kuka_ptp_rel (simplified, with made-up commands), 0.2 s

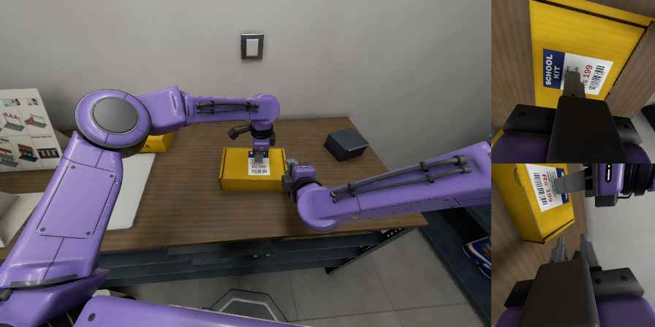R joints 146 20 36 140 12 67 -153, 488 -82 156, 88 16 -45, 44 8 89, 26. L joints 116 4 53 70 -30 -82 -10, 571 16 94, 4 1 -100, -99 -11 -4, 0. Torso joints 717. Base. Head 7 49. Camera 125 9 580, 65 8 -76, 12 -99 0

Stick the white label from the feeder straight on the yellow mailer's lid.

R: PTP_REL {A1 3.67, A2 8.90, A3 -9.15, A4 0.45, A5 -6.90, A6 -8.08, A7 -0.41}
R: GRIP(30.3)
L: PTP_REL {A1 0.25, A2 0.14, A3 -0.06, A4 0.58, A5 -0.22, A6 0.34, A7 0.19}
L: GRIP(0.2)
